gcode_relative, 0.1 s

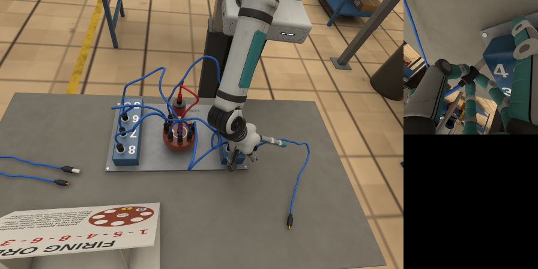R 573 5 894, -14 55 -82, -97 -26 0, 17, tips 0 -16 146, 90 -29 145, 10 12 145, -11 14 146, -100 -32 140. Base. Camera 946 -238 1537, -54 9 -84, -2 99 12

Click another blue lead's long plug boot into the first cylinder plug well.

G91 G1 X-0.3 Y-1.2 Z0.9 A-1.3 B-0.5 C0.0 S2.4
